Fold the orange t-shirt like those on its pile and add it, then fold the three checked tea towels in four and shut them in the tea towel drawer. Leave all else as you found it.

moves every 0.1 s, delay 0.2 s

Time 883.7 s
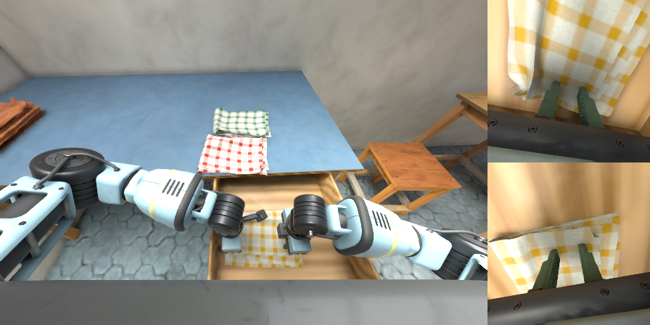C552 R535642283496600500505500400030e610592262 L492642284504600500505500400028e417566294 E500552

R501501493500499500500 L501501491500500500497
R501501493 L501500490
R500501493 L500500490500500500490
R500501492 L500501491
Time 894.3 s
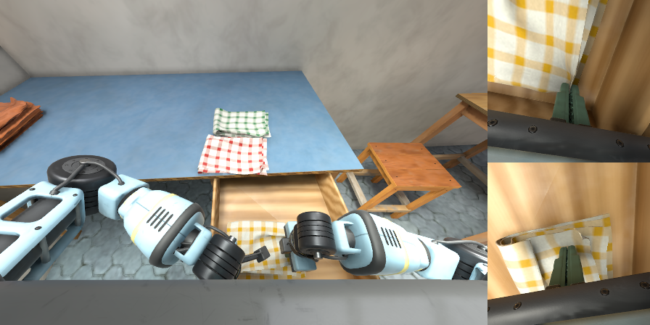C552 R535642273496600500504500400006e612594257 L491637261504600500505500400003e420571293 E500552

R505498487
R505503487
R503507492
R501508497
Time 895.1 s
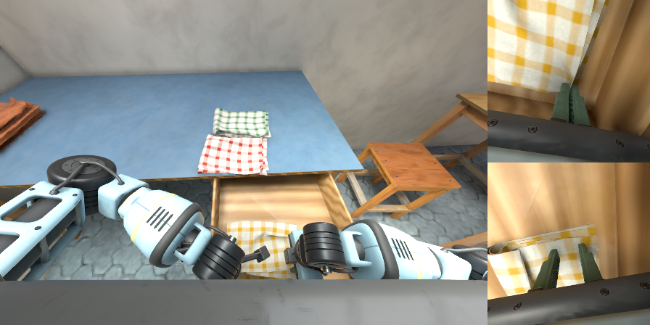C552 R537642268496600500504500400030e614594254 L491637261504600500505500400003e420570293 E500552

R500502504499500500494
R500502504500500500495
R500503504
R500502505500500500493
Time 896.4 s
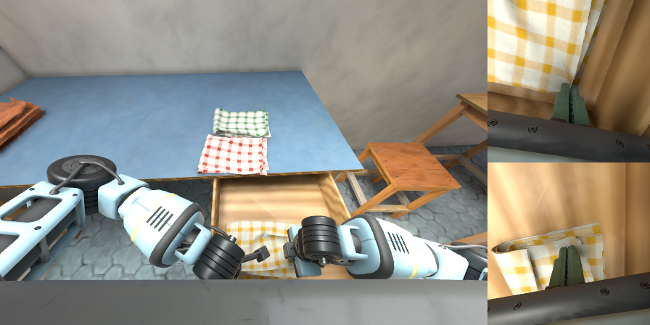C552 R537642271497600499505499400001e614594255 L491637261504600500505500400003e420570293 E500552

R500495501501501500527e501497504
R502492497
R504492492500500500516
R505498489
R505504489
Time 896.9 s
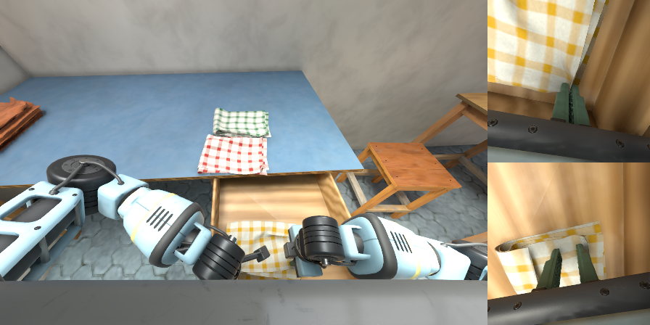C552 R537640270497600500504500400028e614592256 L491637261504600500505500400003e420570293 E500552

R503508493
R501509498
R500506500
R500503500500500500490
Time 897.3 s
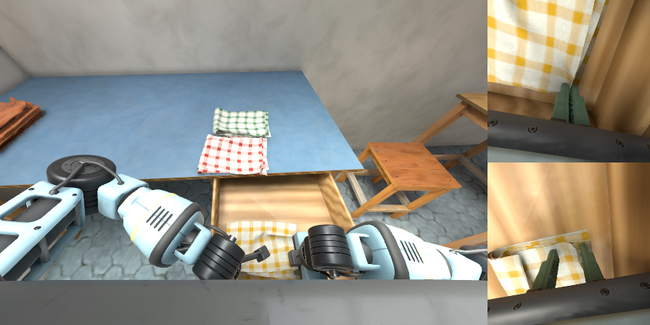C552 R539641266497600500504500400032e616592253 L491637261504600500505500400003e420570293 E500552

R500503502500500500490
R500502503499500500492
R500502504
R500502504500500500494
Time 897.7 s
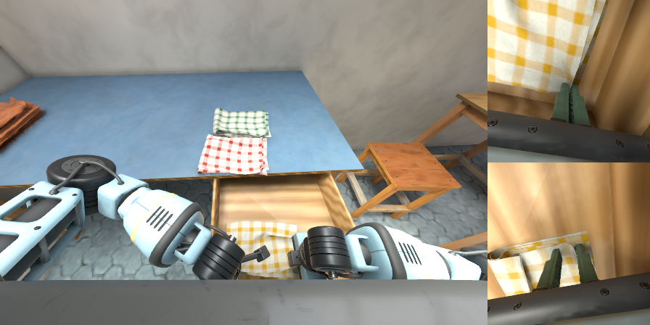C552 R539642266497600501504501400023e616593253 L491637261504600500505500400003e420570293 E500552

R500502505
R500502504500500500494
R500502505499500500495
R500502504
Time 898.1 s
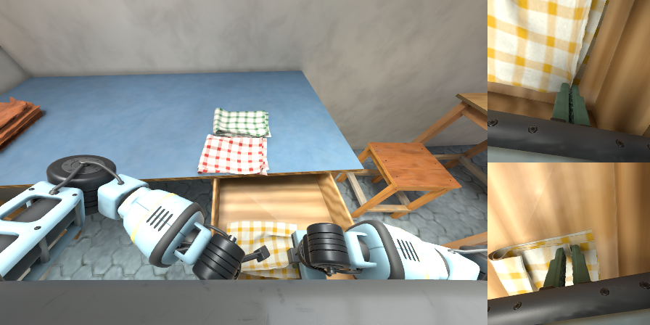C552 R539642268497600500504501400011e616592253 L491637261504600500505500400003e420570293 E500552

R500502503500500500500
R500502502
hold
hold
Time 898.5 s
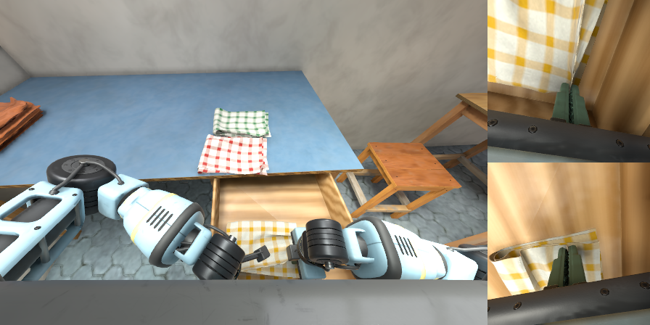C552 R539642269497600500504500400004e616592254 L491637261504600500505500400003e420570293 E500552

R500500500
R500497499
R500494498500499500500
R501492496
R502492493
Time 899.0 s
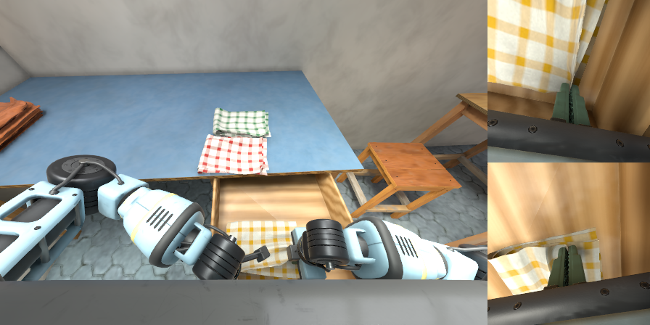C552 R539641269497600500504500400003e616592254 L491637261504600500505500400003e420570293 E500552

R502494491
R501497490
R501499489
R501500491
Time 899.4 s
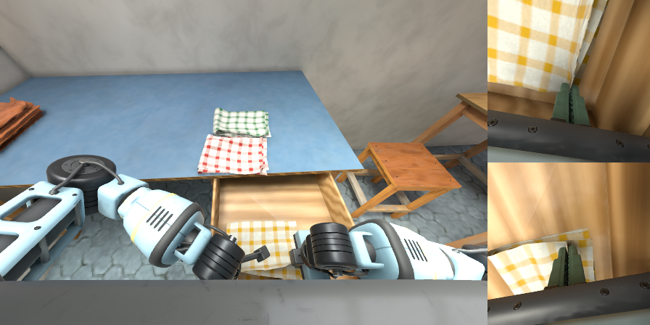C552 R540638266497600500505500400003e616592254 L491637261504600500505500400003e420570293 E500552

R501500494
R501500497
hold
hold
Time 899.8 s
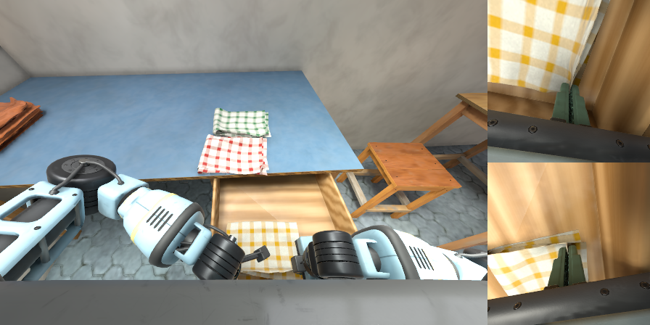C552 R540638263497600500505500400003e617592252 L491637261504600500505500400003e420570293 E500552

hold
R500500497500500501513e500503494 L500500497500501501513
R500498495499500501521e500505492 L501499495500501501521
R500494496498500500500e498504497 L501494495499500500500
R499489499497500500505e496502503 L500489498497500500508
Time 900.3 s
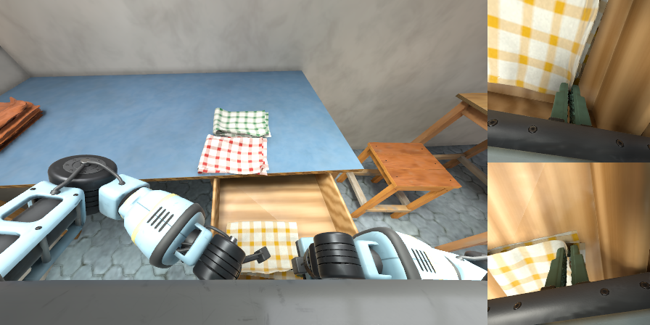C552 R540638262496600500505500400016e617593251 L491637260503600500504500400013e420570293 E500552

R499483502495500500500e495501506 L499484501495500500500
R500479503494500500500e494500508 L500480503493500500500
R500478506493500499500e493499512 L500478507492500499500
R500479509493500499504e492498514 L500479510493500499504
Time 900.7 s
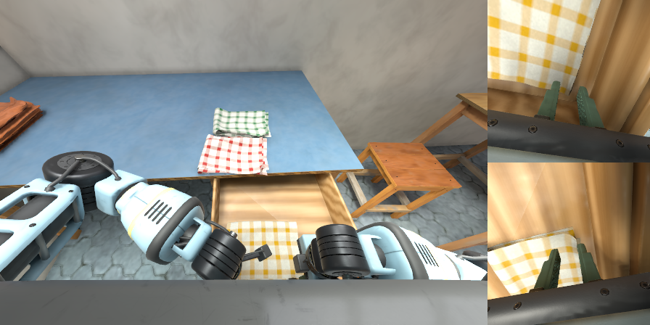C552 R540632262496600494505494400028e616594251 L491631260503600495504495400028e420568294 E500552

R499481512495500500500e492498513 L499481512495500500500
R498482513497500501500e492499512 L499482513497500500500
R496483513498500501500e490500512 L498483514
R494484514e488500513 L497484514499500500500
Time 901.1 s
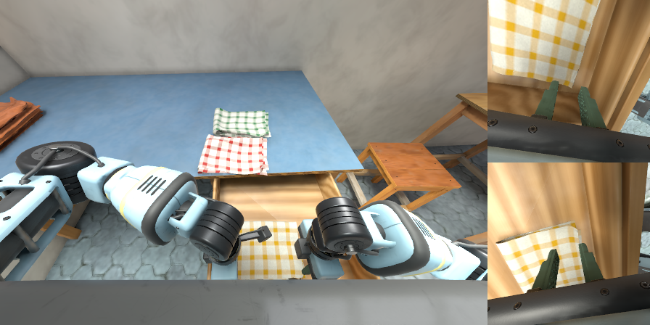C552 R540623266496599486505486401032e613593256 L491622264504599486504486401032e416562295 E500552

R493485515499500500500e486500514 L497485515499500499500
R492486517499500500504e487497516 L497486517499500499504
R491487518499500501500e489493518 L496486518
R491488518499500501500e490491518 L495488518499500500500
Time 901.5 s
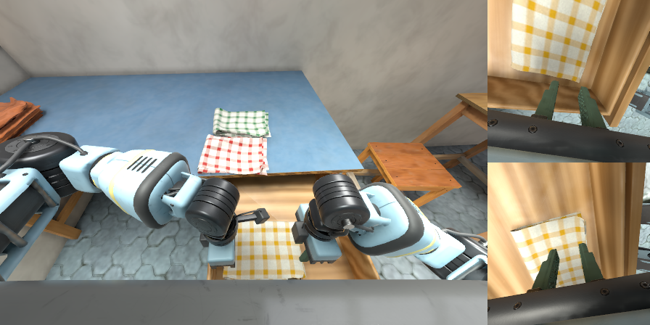C552 R537616272496599484505484401032e608593262 L489616270505599484504484401033e412557295 E500552

R492491515499500500500e491492515 L496491515
R494493511e493494511 L497494511
R496497505 L499497506
R499499501
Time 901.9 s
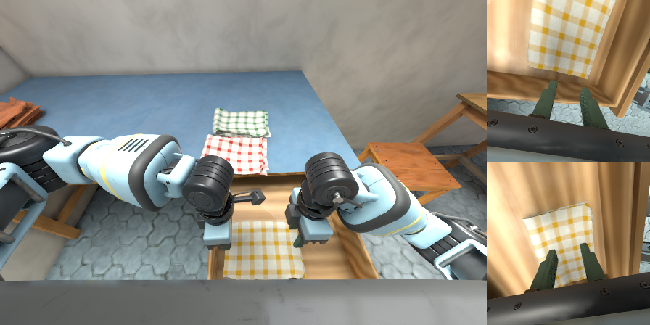C552 R534612279495598482505483402036e604590269 L488611277505598483504483402036e409553295 E500552

hold
hold
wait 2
R497494509e498494507 L498495509
R494488520501501500500e497483517 L495488521501500499500
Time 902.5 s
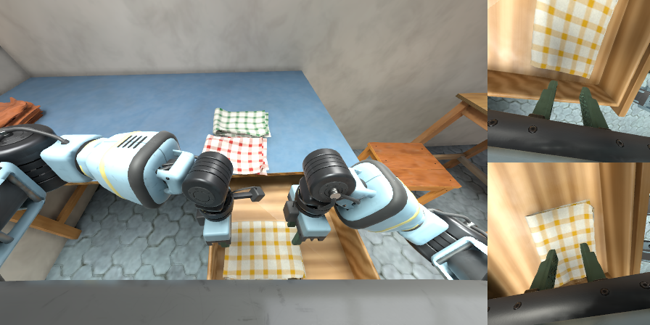C552 R533611280495598483505483402036e603589271 L488610278505598483504483402036e409553295 E500552

R491482531502501500500e498470525 L492483533502500499500
R489479538503501501503e498460529 L490481540502501500503
R489478542503502501500e497454528 L490479543503501500500
R489480542503502501500e496454525 L490481544503501499500
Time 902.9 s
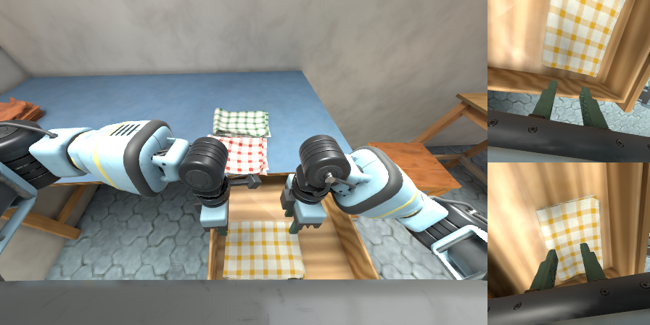C552 R531607287495599484504484401036e602583277 L486606286506599485503484401036e406549294 E500552

R489483542503502501500e493457521 L490484544503501499500
R489486542503502500500e487470517 L490487544503501500500
R489489543504502501500e483483513 L490490545503501500500
R488493543503501501500 L491494545503501499500
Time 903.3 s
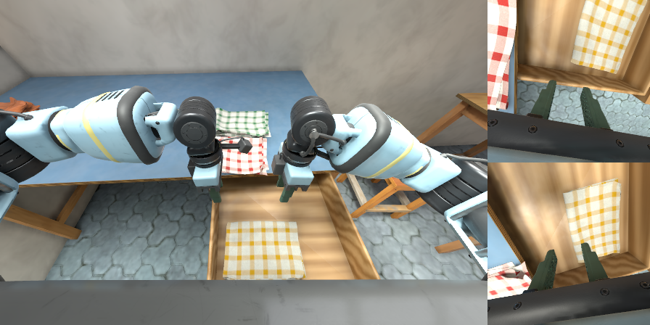C552 R526598305494599488501488401039e600563288 L481598305507599488502488401039e403544294 E500552

R489497543503501501500 L490497545503502499500
R489500543502502500500 L490499545
R489501543502502500500 L490500545502501500500e512497505
R488501543502502501503 L491501545502501500503e516496506
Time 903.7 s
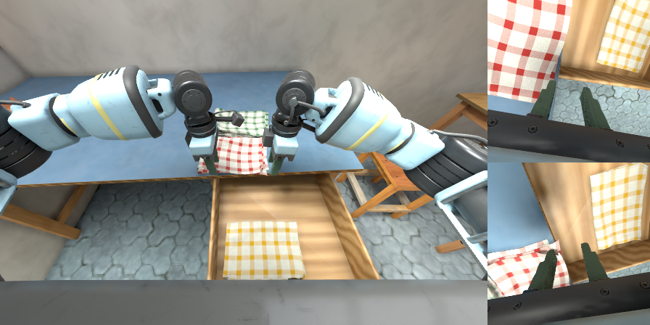C552 R522595324493599492499492400039e591558293 L477595324508599492499492400039e405542294 E500552

R488502543502502501500 L491501546502502500500e519498506
R488502544 L491502545e523500507
R489504542502501500500 L491504544502501499500e524501507
R489504540502502500500 L492504543502502499500
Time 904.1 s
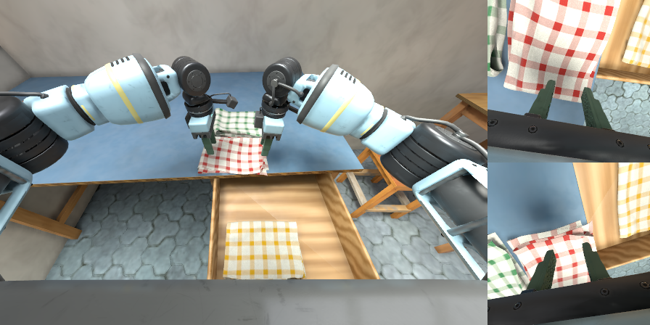C552 R517595343492599494496494400042e579554298 L473595344508599494497494400042e411542297 E500552

R491504533502502500500 L493503535
R493503525 L496503526
R497502514 L498502515
R499501505
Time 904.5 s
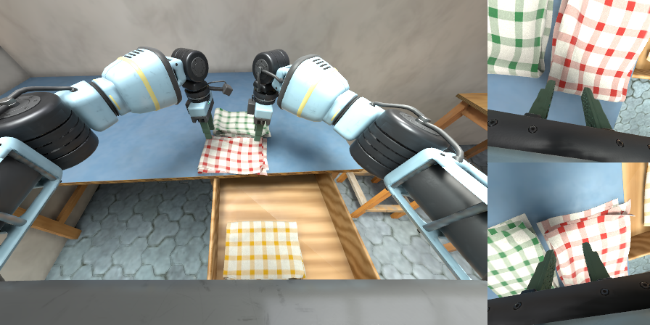C552 R513596359491600496494495400042e562549300 L470596361509599495495495400042e424542300 E500552

hold
hold
R501504501 L499503500
R503508502500499500500 L498506500500501501500
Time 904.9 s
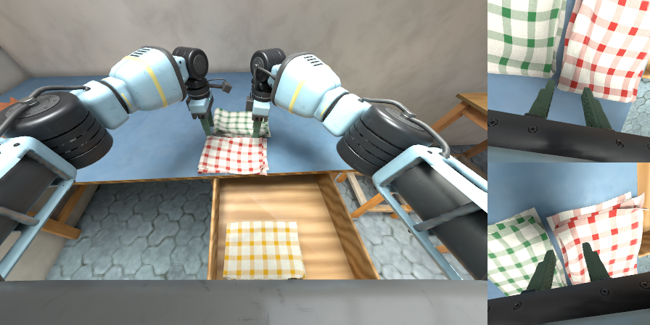C552 R512596363491600496494496400042e557548300 L469597365509599495495495400042e428542300 E500552

R504512502499498499500 L497511500499501502500
R504514501498498499500 L498513500
R502515501499498499500 L498515500499500501500
R501515501 L499515500
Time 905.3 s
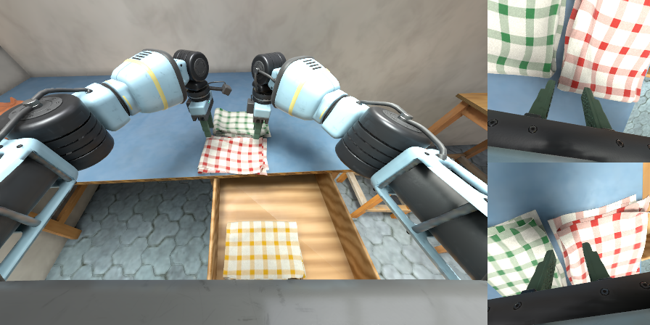C552 R513599364492600496495495400042e556549300 L468599365508600495494495400042e429543300 E500552

R500515500 L500516500
R500516500 L500515501
R500513500 L500512500
R500508500 L500509500
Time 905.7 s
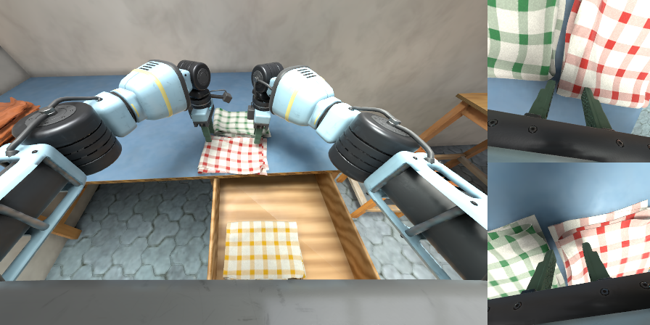C552 R513606364493600495497494400042e554551299 L468606365507600494494494400042e430547300 E500552

R500504500
hold
hold
hold
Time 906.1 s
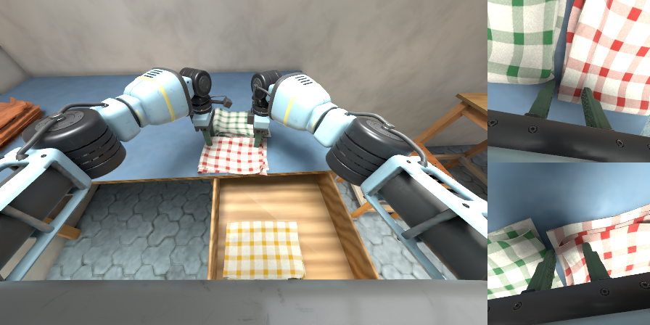C552 R513610364493600495497494400042e553553299 L468610366507600494494494400042e431549300 E500552

hold
hold
L501501500
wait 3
R500501500499500500500
L500502500
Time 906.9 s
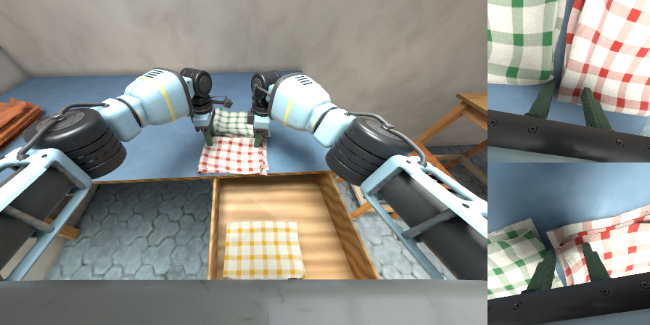C552 R513610364493600495497494400042e553553299 L468610365507600494494494400042e431549300 E500552

R500502499 L500502500499500501500
L500502500
R500503500 L500502500500500500500
L499502500
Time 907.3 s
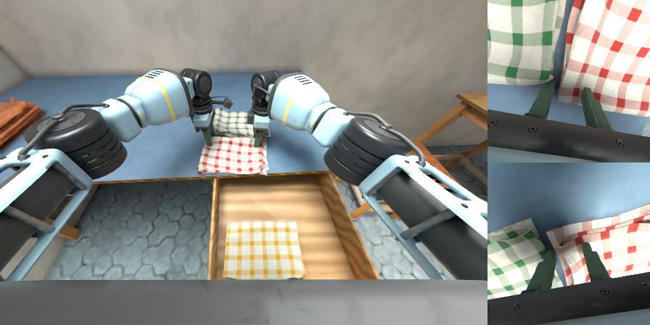C552 R513610364493600494497494400042e553553299 L468610366506600493494494400042e432549300 E500552

hold
L500502500
R500503499499499500494 L500502500500500500494
R500503498 L500502499
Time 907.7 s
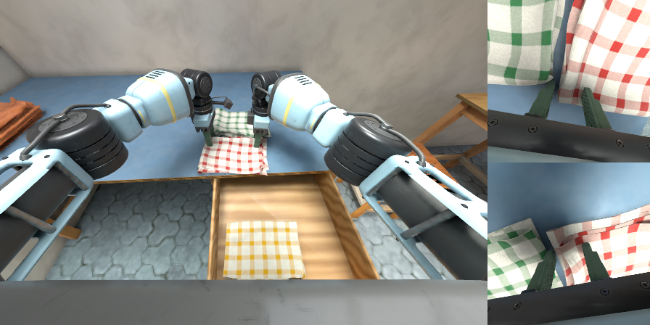C551 R513610364493600494497494400042e552553299 L468610365506600493494494400042e432549300 E500552

R500503497498500500491 L500502498499500500494
R500503497 L500502498
R500503497498500500494 L500503497499500500494
R500503496 L500502497498500500500
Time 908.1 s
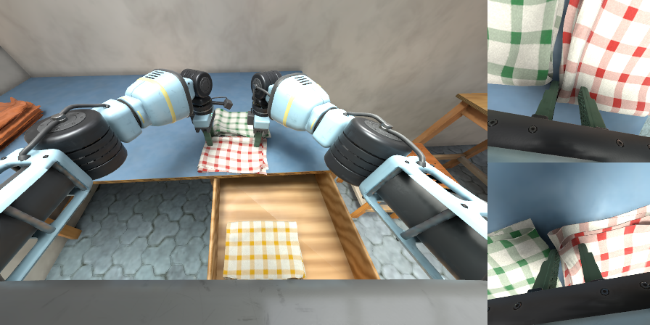C551 R513610363493600493498493400031e552553299 L468610365506600492494493400031e431549300 E500552

R499503496498500500496 L499503497498500500495
R500503496497500500500 L500503497498500500500
R500503496497500500494 L499502497498500500495
R500503496497500500500 L500502497498500500500
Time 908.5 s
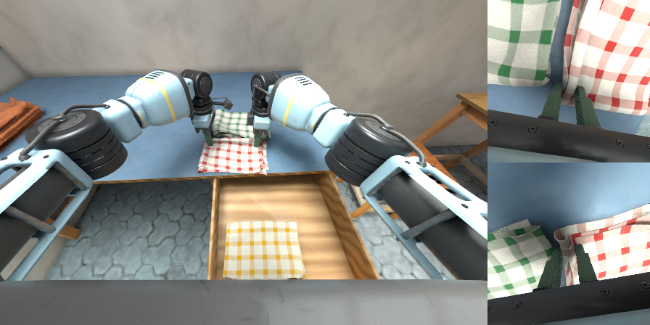C552 R513610362493599491498491400022e553553299 L468610364506599491494491401021e431549300 E500552

R500503497497500500495 L499502497497500501494
R500503497496500500500 L499502497496500501500
R501503496496500500494 L499503496497500500494
R500503495497500500494 L500503495498500500494
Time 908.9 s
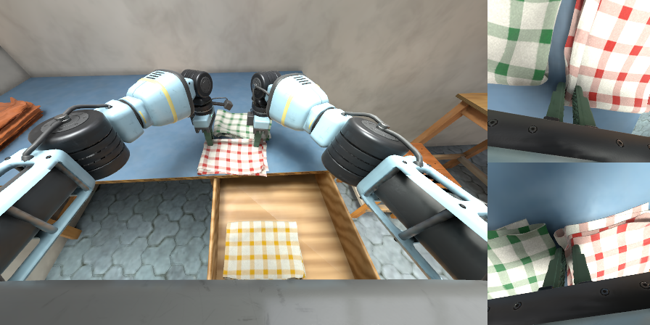C552 R513610361493599488498487401012e551553299 L468610362506599487494487401013e432549300 E500552

R501503496 L499502496
hold
R501503499 L499503499499500500500
hold
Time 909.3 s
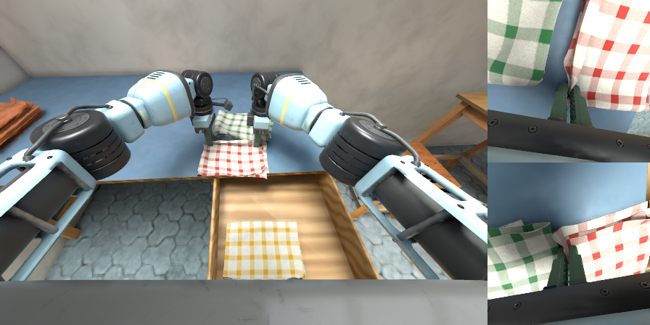C552 R513610360492599485498484401004e550552299 L468610361506599485494485401007e433550300 E500552

L499502500
hold
hold
R501499500501500500500 L499499500501500500500
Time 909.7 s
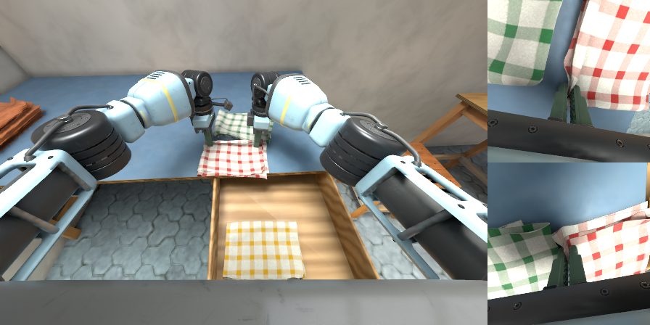C552 R513610360492599485498484401004e550553299 L468610361506599484494484401007e433550300 E500552

R501495499503500500500 L499495499503500500500
R501490499504500500500 L499489499505500500500
R500486498504500499500 L499486498505500500490
R500483498504500499500 L499484498504500500500
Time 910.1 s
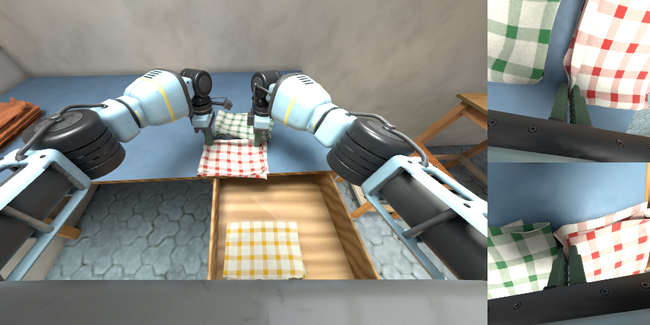C552 R513608359492599487498487401004e554553299 L468609360506599487494487401006e430549300 E500552

R500484498504500500500 L500484498503500500500
R500485498503500500500 L500484498503500500500
R500485498503500500500 L500485498503500500500
R500488498 L500487498
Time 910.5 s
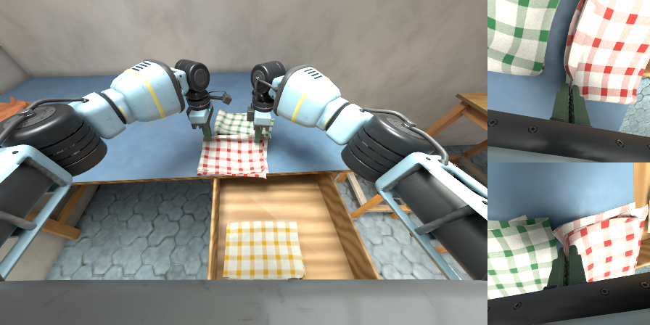C552 R513602358493600493498493400004e561552300 L468602360506600493494493400004e423546299 E500552

R501492498501500500500 L500491498501500500500
L500496499501500500500
R500499500
hold
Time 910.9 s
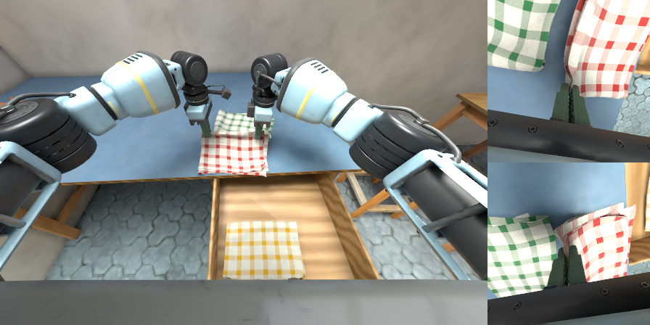C552 R513597357493600496498496400004e564550300 L468597359506600496494496400004e420544299 E500552

hold
hold
R500493498501500500500 L500494498
R500486496 L500487496501499500500
R500478494502500500500 L499479494
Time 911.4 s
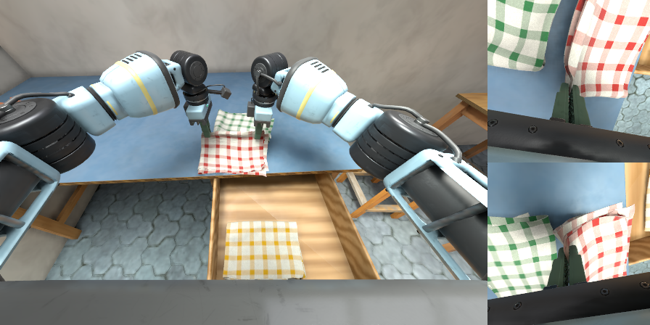C552 R513597357493600496498496400004e564550300 L468597359506600496494496400004e419544299 E500552

R499474492502501500500 L499475492501499499500e487485496
R499472490502501500500 L500472490502498499500
R499473489 L500473489
R500472488501500500500 L500472488501499500500
